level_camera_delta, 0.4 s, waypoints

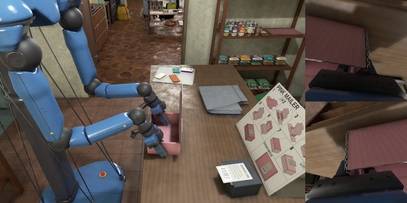R 34 747 692, 49 87 -5, 9 0 100, 36. L 57 747 911, 49 87 -4, 8 0 100, 36. Base. Camera 1571, -1 56 83, 100 2 0

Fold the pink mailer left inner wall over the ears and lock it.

R495451500500500500500 L495455500500500499500 B500500500
